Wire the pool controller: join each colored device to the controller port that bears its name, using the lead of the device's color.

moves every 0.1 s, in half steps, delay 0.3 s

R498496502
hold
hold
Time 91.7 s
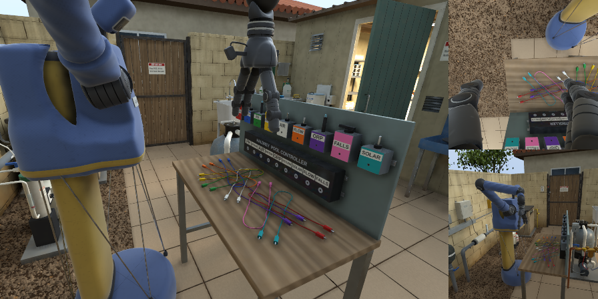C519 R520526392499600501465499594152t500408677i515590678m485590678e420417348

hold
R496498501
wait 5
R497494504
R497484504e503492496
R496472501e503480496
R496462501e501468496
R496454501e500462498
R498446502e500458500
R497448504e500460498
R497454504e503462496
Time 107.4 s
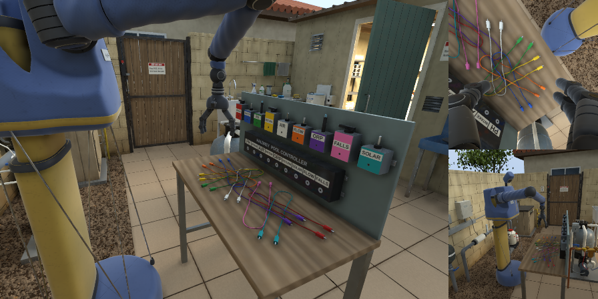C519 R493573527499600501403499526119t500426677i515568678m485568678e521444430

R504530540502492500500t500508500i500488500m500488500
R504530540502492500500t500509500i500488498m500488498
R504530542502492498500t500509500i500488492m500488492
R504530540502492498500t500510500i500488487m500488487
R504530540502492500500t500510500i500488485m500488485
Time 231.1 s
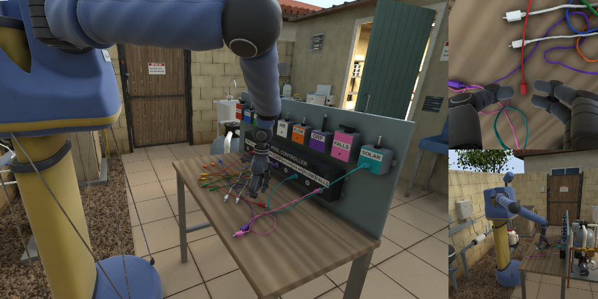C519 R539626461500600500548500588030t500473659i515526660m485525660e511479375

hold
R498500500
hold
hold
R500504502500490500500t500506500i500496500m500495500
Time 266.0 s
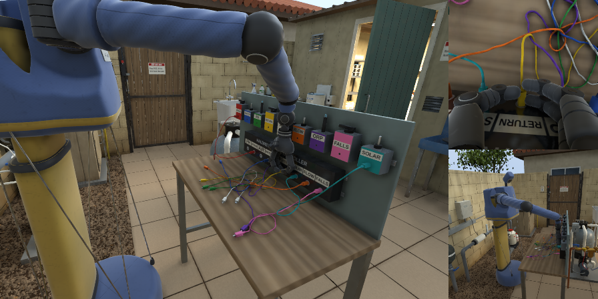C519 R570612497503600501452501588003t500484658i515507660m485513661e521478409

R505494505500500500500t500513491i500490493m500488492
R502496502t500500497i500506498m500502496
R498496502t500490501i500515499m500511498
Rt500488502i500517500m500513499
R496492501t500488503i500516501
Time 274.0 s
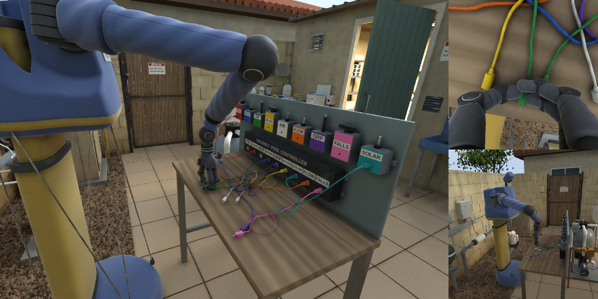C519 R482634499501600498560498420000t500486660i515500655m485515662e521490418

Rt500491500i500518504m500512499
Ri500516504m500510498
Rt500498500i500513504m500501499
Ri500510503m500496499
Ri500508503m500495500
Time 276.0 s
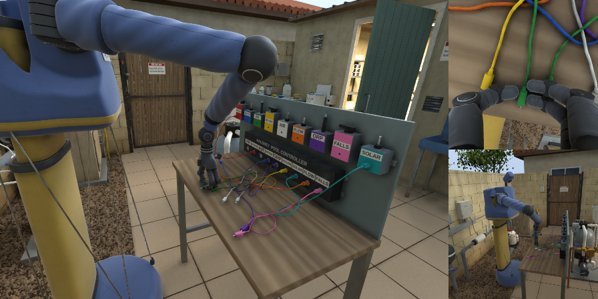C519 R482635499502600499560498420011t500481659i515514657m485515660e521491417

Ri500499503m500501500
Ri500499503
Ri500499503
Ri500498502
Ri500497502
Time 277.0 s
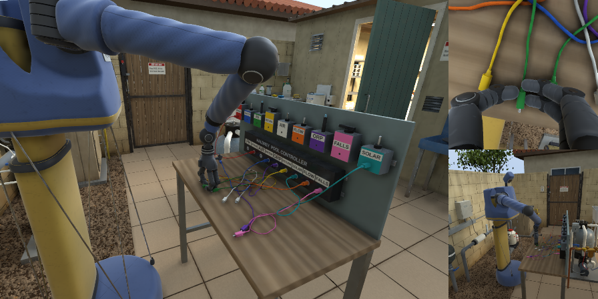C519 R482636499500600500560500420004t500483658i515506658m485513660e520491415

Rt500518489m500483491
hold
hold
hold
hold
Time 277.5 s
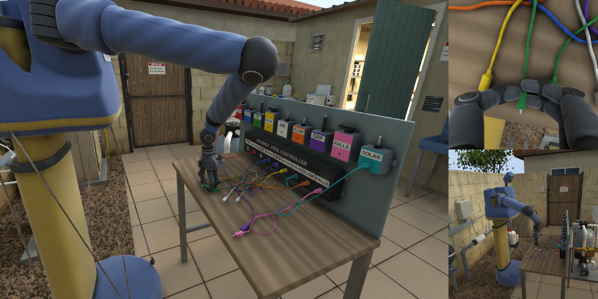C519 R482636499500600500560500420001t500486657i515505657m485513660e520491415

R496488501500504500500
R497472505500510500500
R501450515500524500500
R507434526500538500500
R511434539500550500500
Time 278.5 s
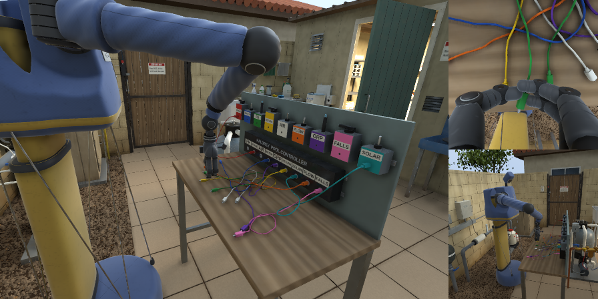C519 R485619508499600500521500402000t500487656i515499655m485514660e522484419

R518478555500560500500
R517480556500560500500
R517480558500560500500
R517482556500560498500
R519482559500562498500
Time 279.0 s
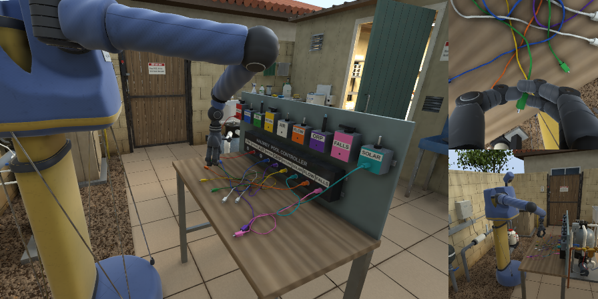C519 R490613523499600500464500407000t500487656i515499655m485514660e522484429

R517484556500562500500e498504540
R517484558500560500500e499474555
R519486557500560498500e500472553
R520488555500560498500e497494544
R517490550500562500500
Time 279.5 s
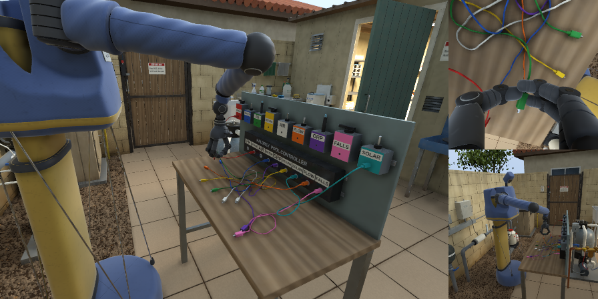C519 R495609538498600500419499441000t500488656i515499655m485514660e522483441

R519488547500562498500
R518494542500560498500e496486542
R518498540500560498500e496482540
R518496540502560500500e495506525
R518502532502562500500t500516490m500481490e495526517
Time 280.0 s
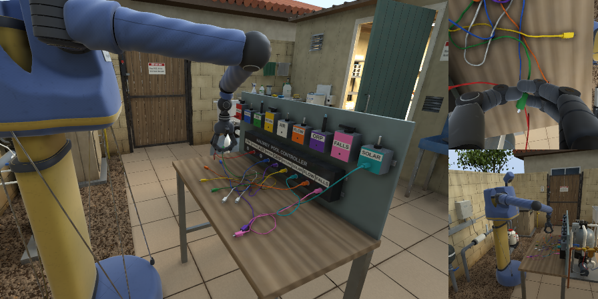C519 R501607552499600501400500494000t500488656i515499655m485514660e521482453

R521502529500562498500e495520517
R521506527500560498500e496496532
R525506527500560498500e495494527
R531506529500560500500e493512525
R537510530500556500500
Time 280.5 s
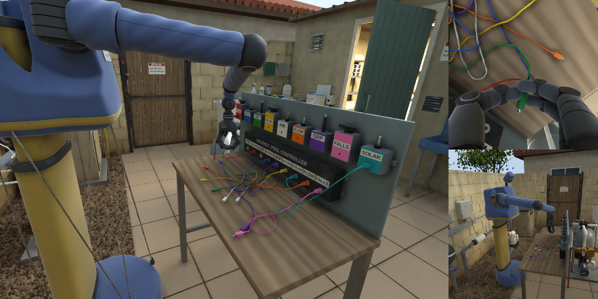C519 R508608562500600501416500554000t500488656i515499655m485514660e520483460

R543514529500548498500
R547512528500538498500
R536508522500524498500
R522506514500512498500
R509500508
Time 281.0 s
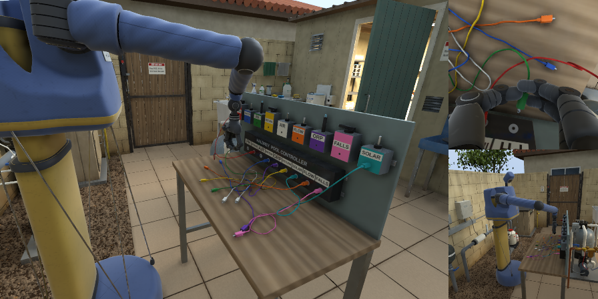C519 R517610569501600501448500585000t500488656i515499655m485514660e517488467

R502498502
hold
hold
R485494495500492500500
R469490484500480500500
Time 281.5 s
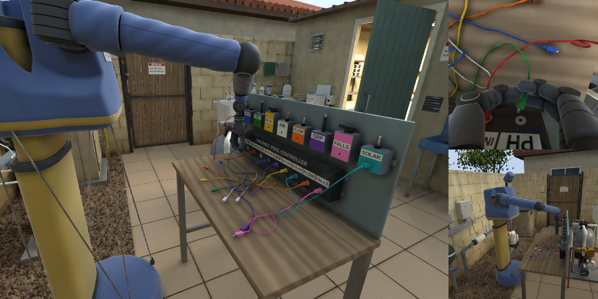C519 R522612571501600501455500590000t500488656i515499655m485514660e517489468

R451486472500462500500
R438486461500446502500e510478471
R433492458498436502500e509474477
R437498459498434502500e507476483
R442504462498434502500
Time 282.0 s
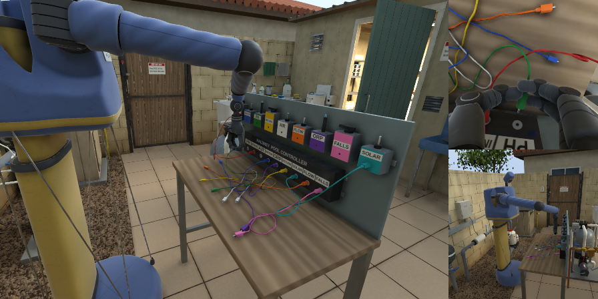C519 R513610565501600501433500575000t500488656i515499655m485514660e519485463

R448506465498432502500
R448510465500432502500
R450514466500432502500
R452516464498434500500e501490494
R453516468500434500500e500488498
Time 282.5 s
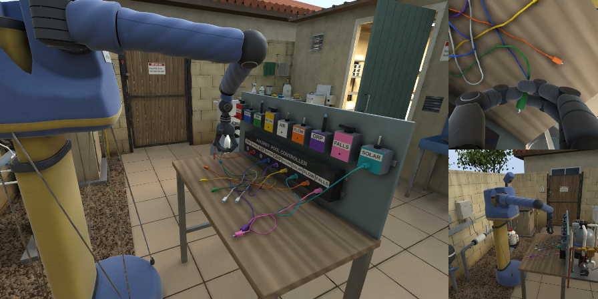C519 R500611556500600500404500527000t500488656i515499655m485514660e520480458

R455516469500432500500e501492496
R458520467500432500500e501496494
R460522467500432500500e501496496
R459526469500434502500e500498500
R461532470498434502500
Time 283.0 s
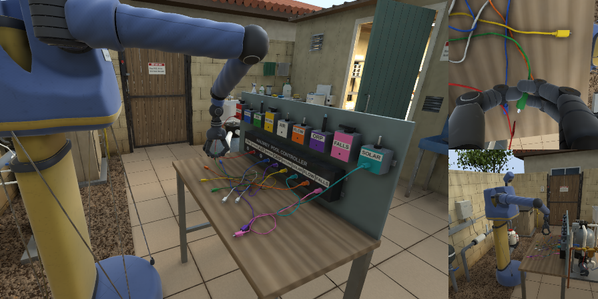C519 R487617545501600500409501459000t500488656i515499655m485514660e521477456

R465538473498434500500
R470548476500440500500
R478554479500450500500
R488546489500468500500
R495530497500486500500
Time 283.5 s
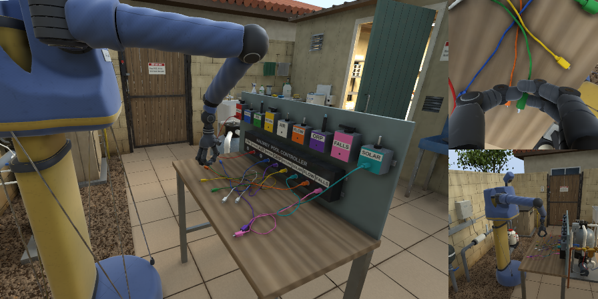C519 R478625537500600500445500417000t500488656i515499655m485514660e520479458

R496514499500496500500
hold
hold
Rt500512493i500495497m500485493
R500498502t500504498i500498499m500494498
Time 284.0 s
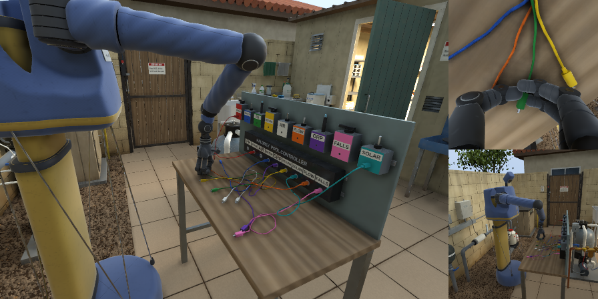C519 R476635535500600500463500407000t500488656i515499655m485514660e520483459

Rt500499500i500501500m500501500
R498498502t500498500i500502500m500501500
Rt500497499i500504500m500502499
Rt500496499i500505500m500503499
Rt500487501i500520503m500512499
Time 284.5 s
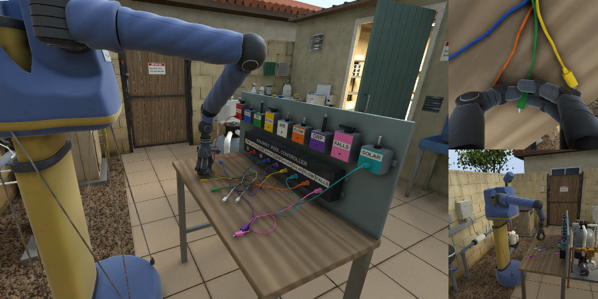C519 R476635535500600500462500407000t500486657i515500655m485516661e520483459

Rt500488502i500521504
Rt500492502i500518504m500506500
Rt500498501
hold
Ri500503501
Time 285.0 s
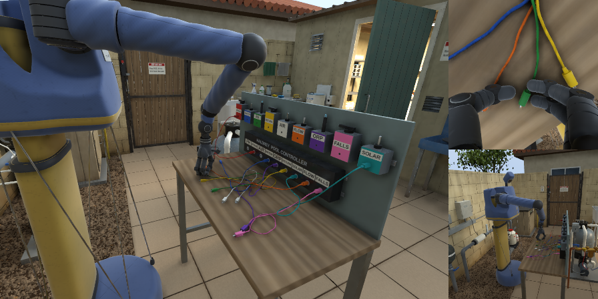C519 R476635535500600500462500407029t500473658i515522659m485526660e520483459

hold
hold
Ri500502500
hold
hold
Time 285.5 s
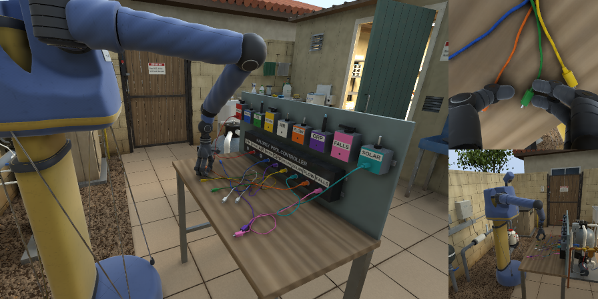C519 R476635535500600500462500407030t500473659i515525660m485526660e520483459

Ri500502501
Ri500501501
R498492502
R498486502
R498478502e502482498
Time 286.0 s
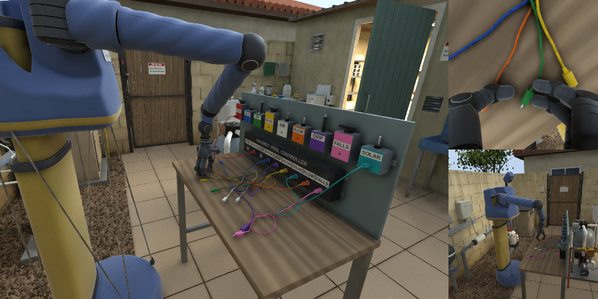C519 R476635535500600500462500407030t500473659i515526660m485526660e520483459

R498474500i500499500
R498478502
R498486502
R498492502
hold
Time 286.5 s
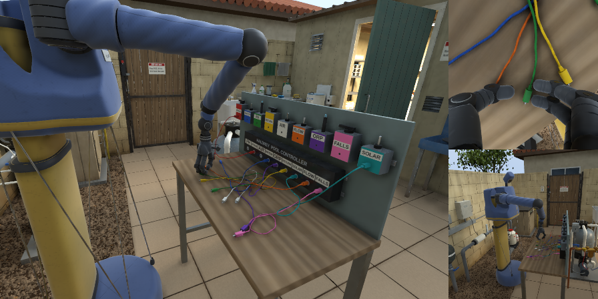C519 R476630535500600500462500407030t500473659i515526660m485526660e520479459

hold
hold
R495502497500508500500t500505500i500495500m500495500
R489508492500518500500
R486520489500526500500i500495500m500495500
R486528489500528500500t500503500i500494500m500495500
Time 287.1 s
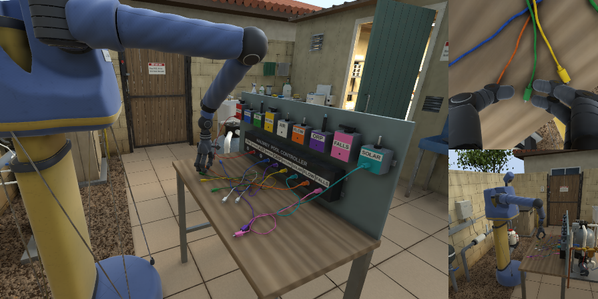C519 R476629535500600500462500408030t500473659i515526660m485526660e520479459

R489526492500518500500i500495500m500495500
R495518497500508500500t500503500i500495500m500495500
R498508502t500503500i500494500m500495500
R498504502t500504500i500495500m500495500
Rt500504500i500495500m500495500
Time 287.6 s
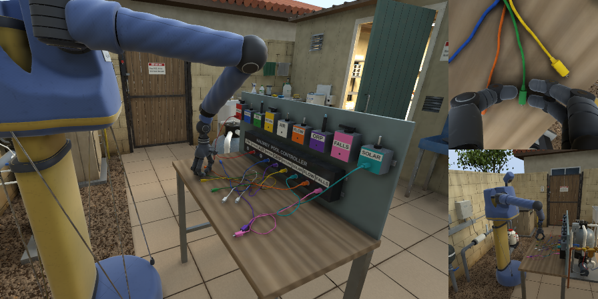C519 R474635533500600500445500417015t500479659i515517660m485517660e520486456

Rt500499500i500495500m500501500
Ri500495500m500501500
Ri500495500
R498502502i500495500
Ri500495500
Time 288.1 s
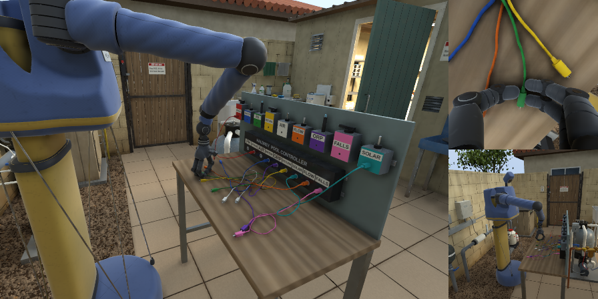C519 R474636533500600500444500417008t500481659i515511660m485514660e520487456

Ri500495500
Rt500505499i500497499m500497499
Rt500513494i500492495m500491495
Rt500520489i500487491m500485492
Rt500521487i500484489m500483490
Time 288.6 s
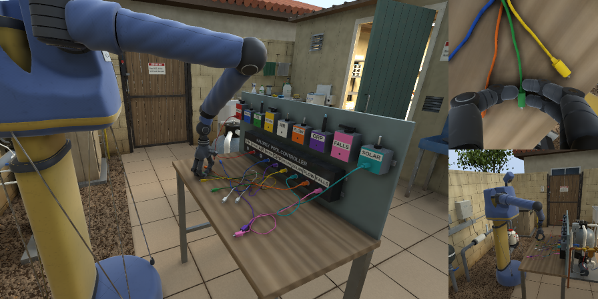C519 R474636533500600500444500417008t500480659i515506660m485515660e520487456

Ri500484490m500483491
R498498502
R498488502500502500500t500518489
R500472502500506500500t500517490i500485491
R506446509500520500500t500514492i500488493m500486493e506464491
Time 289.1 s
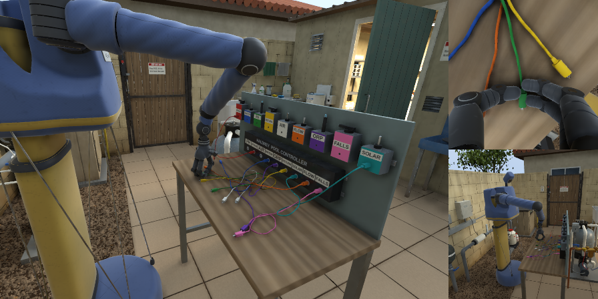C519 R474636533499600500444500417003t500484657i515506659m485514659e520487456

R513428515500534500500t500513493i500489494m500487494
R524428523500546500500t500514492i500488493m500486493
R529440528500556500500t500516491i500486492m500484492
R535452531500560500500t500518489i500484490m500482490
R535462531498560500500t500519488e500494500
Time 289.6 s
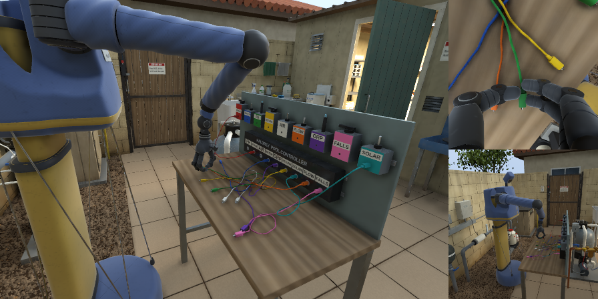C519 R476624535499600501430500429003t500484658i515506660m485515660e521479454

R535470531498560500500i500484490m500482490e500498502
R536474534500560500500e499502504
R536478534500560500500e499508504
R538478536500558500500e499508504
R540482536500558498500e498508508
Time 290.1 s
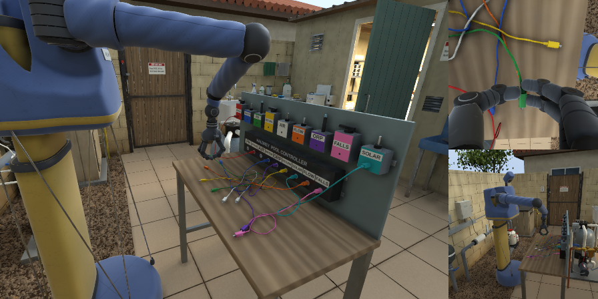C519 R487613544499600500402499482003t500484657i515505660m485514660e521477453

R540488536500560498500e498512512
R539490538500560498500
R539492538500560498500
R541496539500560498500
R545500542500558498500
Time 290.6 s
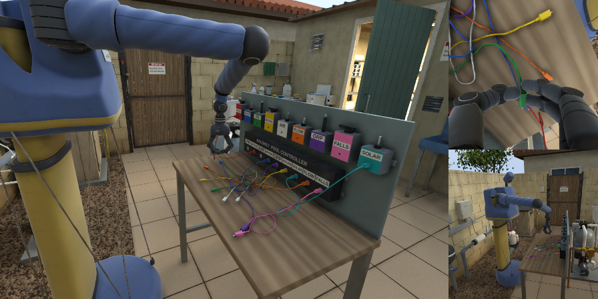C519 R498609554500600501407500538003t500484657i515505660m485514660e521479456

R553502543500558498500
R558504546500556498500e489520533
R559508542500546498500e489518535
R556508538500534498500e489516535
R540508526500520498500e491514523
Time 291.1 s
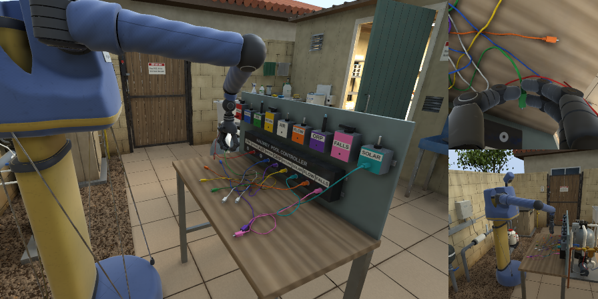C519 R510610564501600501437500577003t500484658i515505660m485514660e519485463

R526502515502508498500e496508511
R511502506t500518489
R502498502500500498500t500515491i500487492m500485492
Rt500514492i500488493m500486493
R496498501
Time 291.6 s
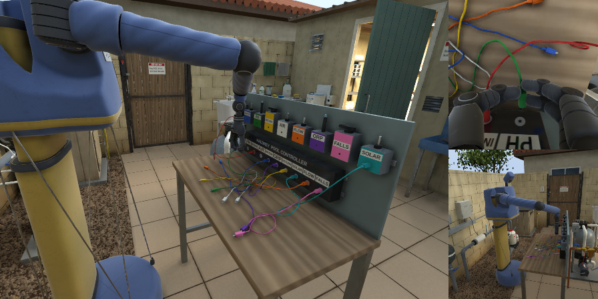C519 R522612571501600501456499590003t500484658i515505660m485514660e517487468

hold
hold
hold
R504498503500502500500
R509498506500504502500
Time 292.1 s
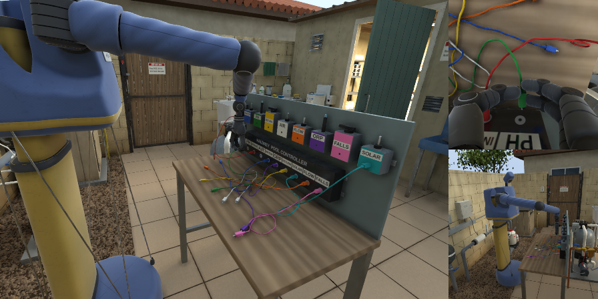C519 R522612572501600501456500590003t500484658i515506660m485514661e517487469

R515498509500504502500
R518498510498504502500
R518498510498504500500
R515498509500504500500
R511498508
R509498506
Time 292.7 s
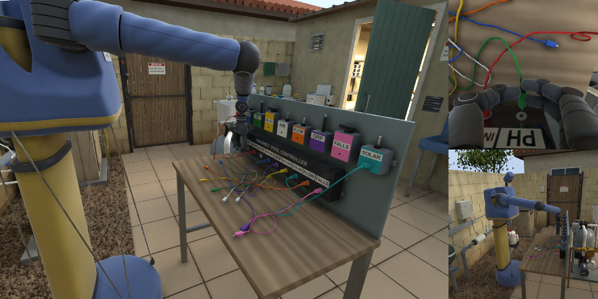C519 R526612573500600500459500591003t500484658i515506660m485514661e516488472

R509498506
R509496506
R505496505t500516490i500486491m500484491
Rt500518489i500485490m500482490
Rt500520487i500483489m500481489
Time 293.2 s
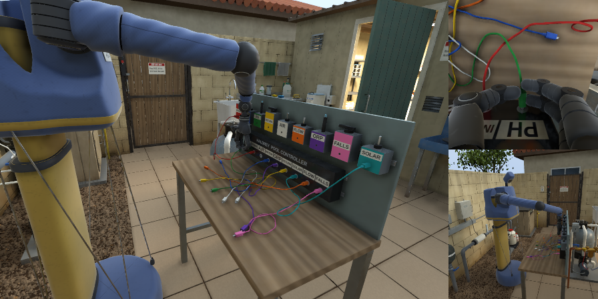C519 R529612575500600500460500592003t500484658i515506660m485514661e515488473

hold
R504496503
R507496505501500496500
R513494509502500492500
R515494509
R515494509503500496500
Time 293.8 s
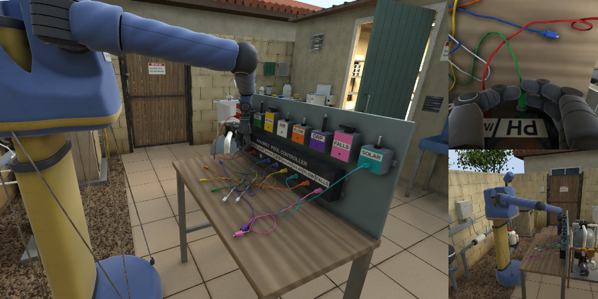C519 R530612575500600500460500592003t500484658i515505660m485514661e515488474

R516494509
hold
R515496509500500498500
hold
Ri500484490
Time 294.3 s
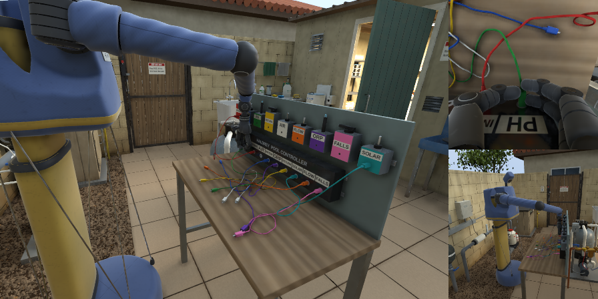C519 R531612576503600502460500592003t500484658i515505660m485514661e515488473

R511496506500500500500t500513492i500492494m500488492
R505496505t500500499i500508499m500501497
R502496502t500490501i500515500m500511499
R498496502t500488501i500518501m500512499
R494496501t500488502i500516502m500512500
R494492501t500496500i500509501m500510500
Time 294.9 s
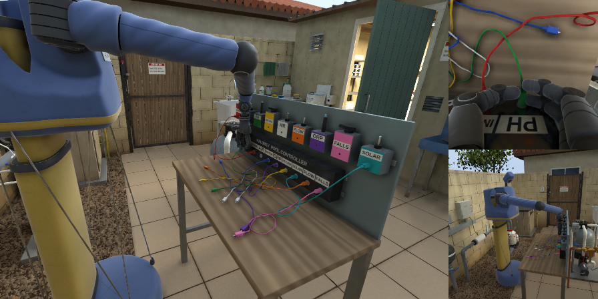C519 R531612576503600502460500591009t500482658i515511658m485516660e516488473

R494476501500500502500i500503500m500507500
R492454498500498502500e504474499
R487420493500492500500t500501500m500499501e509450484
R484390491500488500500m500496500e512432480
R480370486500482500500m500496500
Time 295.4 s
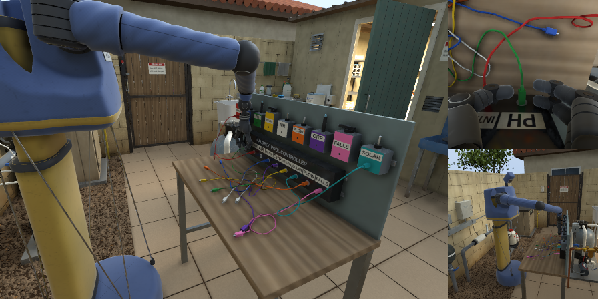C519 R530608576503600502459499591033t500472658i515526660m485530660e516485472

R478366479500476502500
R479366473500466502500
R478372465500456502500e507416456
R480384455500444502500e504416450
R482404445499432504500e501420445
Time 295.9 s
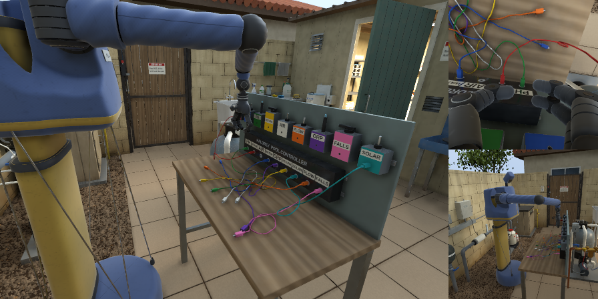C519 R526576570503600504441499581030t500473659i515526660m485526660e520464461

R483434442497426504500e493408452
R487456442498426502500e485392460
R487478440498426502500e487418463
R486490438499428504500e493454454
R486500436499428504500
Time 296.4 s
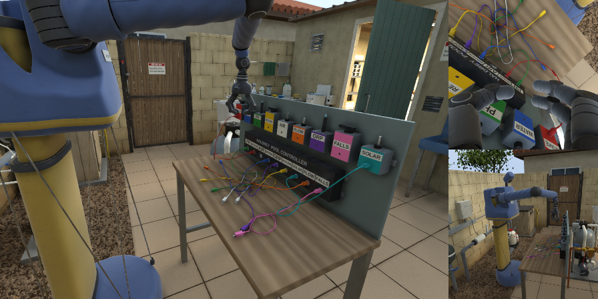C519 R522554556500600504406499533030t500473659i515526660m485526660e519438447

R487506434500428502500
R482514435498428502500
R480520435498428502500
R481530433498428502500
R481534433498426502500e502510458
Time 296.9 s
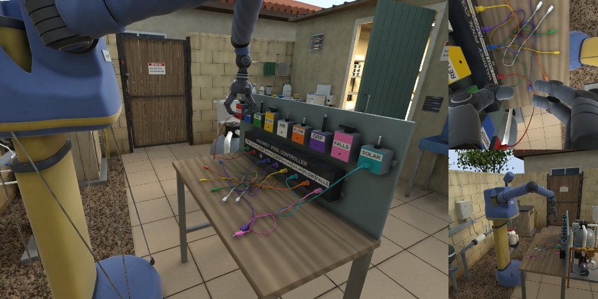C519 R519555538496600502406497466030t500473659i515526660m485526660e518430434

R481540433498426500500
R481546433498428500500
R479550431498428500500
R479552431498428500500
R479554433498428500500e500510471
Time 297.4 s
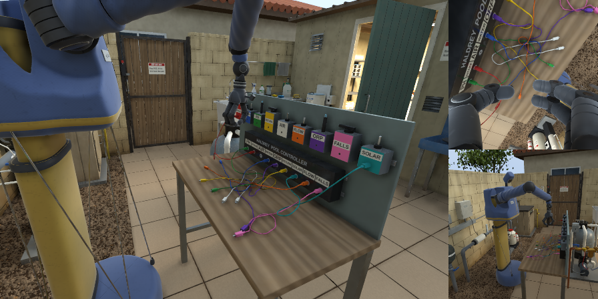C519 R514567517496600497454495411030t500473659i515526660m485526660e518431423

R479558433498428500500e500514478
R481562433498428498500e502526468
R481566433498428498500e507564442
R479572433498428500500e508592430
R481576431498428498500e503604423
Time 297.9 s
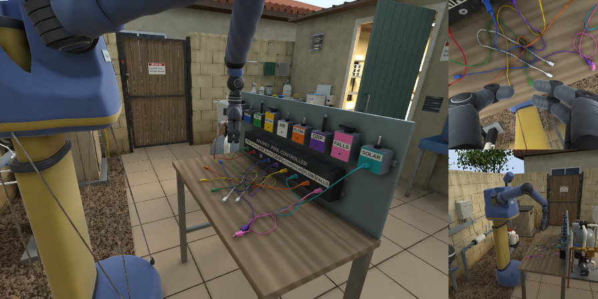C519 R510581500500600494514494401030t500473659i515526660m485526660e518434415

R481582433498428498500e497608422
R480586437498428498500e491602423
R481592441498428498500e489582441
R482594445501432496500e487562453
R486588458501442496500
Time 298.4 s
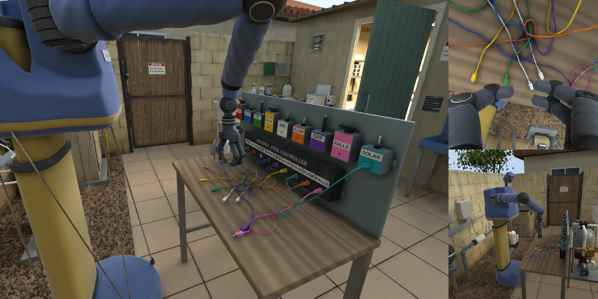C519 R506603482504600494573493432030t500473659i515526660m485526660e519460396

R489576471500456498500
R496550487500472498500
R495534495500486500500
R498512502500494500500
hold
